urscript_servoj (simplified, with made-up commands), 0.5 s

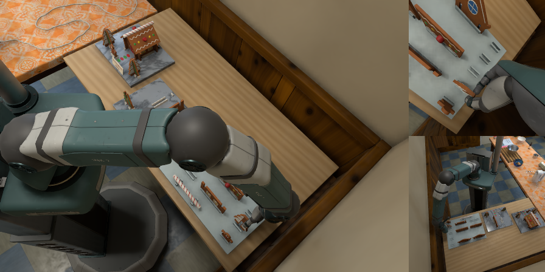R joints 11 61 85 34 -48, 561 -113 109, -47 -37 -80, 64 48 -60, 0, tips 20 36 124, 19 50 107, 6 44 68. Torso joints 827. Base. Camera 340 -249 998, 10 45 -89, 100 -5 8
servoj([0.1913, 1.0663, 1.4782, 0.5912, -0.8441])
rq_move(255)
set_thumb([0.020, 0.036, 0.124])
set_index([0.019, 0.050, 0.107])
set_middle([0.006, 0.044, 0.068])
set_torso([0.827])
set_base([0.000, 0.000, 0.0000])

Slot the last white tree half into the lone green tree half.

servoj([0.0192, 0.7751, 1.8729, 0.4904, -0.8493])
set_thumb([0.020, 0.039, 0.123])
set_middle([0.006, 0.044, 0.069])
set_base([0.000, 0.000, -0.0001])
